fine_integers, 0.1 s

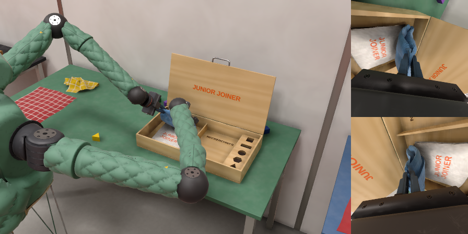R 765 -424 162, 67 25 -70, -72 -1 -69, 7. L 755 -303 162, 67 -24 -70, 72 1 69, 9. Base. Camera -528 -1178 1172, 70 44 -56, 53 -85 0
76472,-42446,16240,-17891,15925,-4633,682,75528,-30314,16219,17663,16220,4767,877,0,0,0

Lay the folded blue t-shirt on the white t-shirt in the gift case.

75024,-42571,15351,-17976,16061,-4461,630,74059,-30405,15356,17783,16362,4600,858,-2,3,-4
